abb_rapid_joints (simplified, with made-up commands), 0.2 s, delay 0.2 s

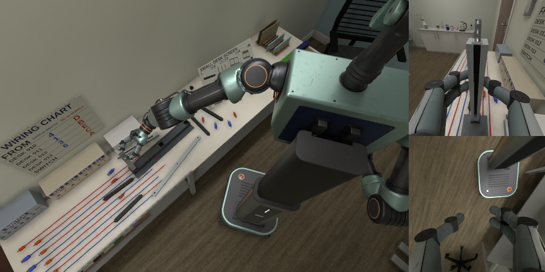R joints -49 9 120 9 -74 -85, 129 -255 136, -5 4 -100, 2 100 4, 45, tips 0 -31 145, 12 30 146, -12 30 146. L joints -47 54 62 26 -86 -122, -143 737 242, -86 41 -31, 44 90 -1, 18, tips 0 17 144, 12 -18 146, -12 -18 146. Torso joints 930. Base. Camera -419 256 1271, 42 12 -90, 28 -96 0
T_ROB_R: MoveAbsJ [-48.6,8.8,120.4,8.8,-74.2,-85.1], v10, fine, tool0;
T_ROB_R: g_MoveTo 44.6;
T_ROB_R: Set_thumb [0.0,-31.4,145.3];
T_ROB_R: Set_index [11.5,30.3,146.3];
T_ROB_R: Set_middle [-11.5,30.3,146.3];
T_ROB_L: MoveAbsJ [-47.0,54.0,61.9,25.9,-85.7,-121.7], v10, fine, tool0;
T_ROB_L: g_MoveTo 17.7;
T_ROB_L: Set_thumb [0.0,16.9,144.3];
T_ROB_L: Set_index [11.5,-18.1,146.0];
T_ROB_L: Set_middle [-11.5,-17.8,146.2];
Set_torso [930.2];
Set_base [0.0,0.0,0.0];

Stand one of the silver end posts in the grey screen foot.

T_ROB_R: g_MoveTo 44.9;
T_ROB_R: Set_thumb [0.0,-31.7,145.3];
T_ROB_R: Set_index [11.5,30.6,146.3];
T_ROB_R: Set_middle [-11.5,30.6,146.3];
T_ROB_L: MoveAbsJ [-44.5,52.6,59.9,23.7,-85.7,-122.9], v50, fine, tool0;
T_ROB_L: g_MoveTo 2.9;
T_ROB_L: Set_thumb [0.0,-12.2,129.3];
T_ROB_L: Set_index [11.5,6.8,135.0];
T_ROB_L: Set_middle [-11.5,9.1,133.4];
